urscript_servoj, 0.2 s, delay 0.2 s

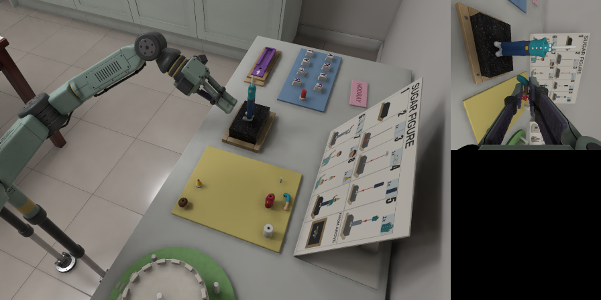R joints -114 78 62 88 73 67 -56, 575 535 151, 85 -3 -52, 52 -2 85, 11. Torso joints 612. Base. Camera 820 -34 758, -25 56 -79, 92 38 -2
servoj([-1.9909, 1.3531, 1.0896, 1.5346, 1.2784, 1.1646, -0.9774])
rq_move(232)
set_torso([0.612])
set_base([0.000, 0.000, 0.0000])

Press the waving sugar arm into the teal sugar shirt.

servoj([-1.9938, 1.3035, 1.0615, 1.4298, 1.1527, 1.0942, -1.3557])
rq_move(254)
